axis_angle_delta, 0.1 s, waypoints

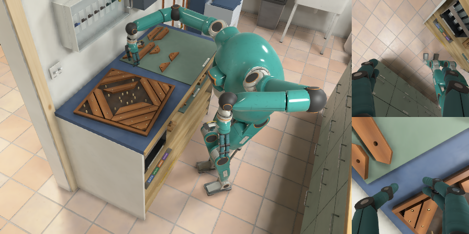R 533 -440 67, 2 -3 -100, -39 92 -4, 49, tips 0 -33 145, 12 33 147, -12 33 147. L 301 415 224, 0 -1 -100, 0 -100 1, 126, tips 0 75 145, 12 -74 147, -12 -74 147. Base. Camera 750 1151 1209, -23 -66 -71, -96 26 6

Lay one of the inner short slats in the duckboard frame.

right position: -7.1 -6.2 0.1; rotation: 0.11 0.14 0.98 9.0; gripper: 5.0; thumb: 0.0 0.0 0.0; index: 0.0 0.1 0.0; middle: 0.0 0.1 0.0
left position: 0.0 0.0 0.0; rotation: 0.98 0.19 0.09 0.4
base: 0.0 0.0 0.0
